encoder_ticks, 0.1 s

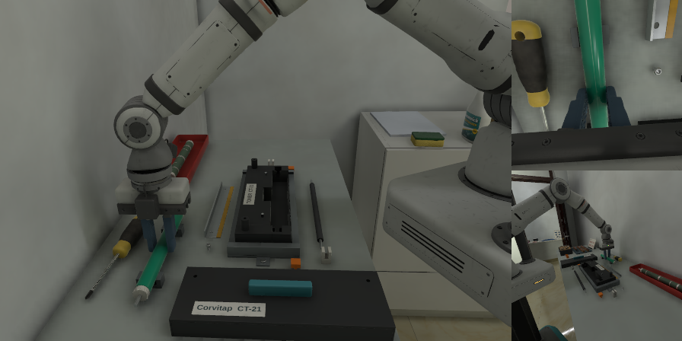R joints -73 52 80 1 48 -81, 243 611 28, -1 0 -100, -44 -90 0, 23. Torso joints 549. Base. Camera -323 661 422, 84 -35 -43, -39 -92 -2
1215,2643,2959,2056,2591,1128,23,549,0,0,2048

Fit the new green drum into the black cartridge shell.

1218,2605,2971,2055,2617,1126,17,549,0,0,2048
